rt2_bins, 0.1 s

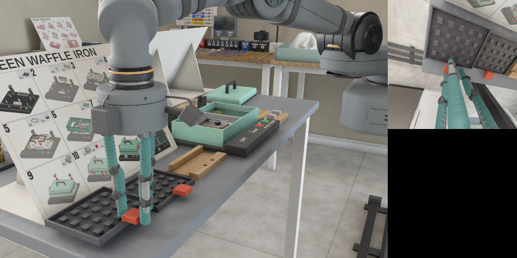R 385 575 45, -1 -1 -100, 86 -51 0, 35. Base. Camera 43 1014 355, 46 -83 -31, -88 -48 0

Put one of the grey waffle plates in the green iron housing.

0 128 124 145 128 128 124 211 128 128 128
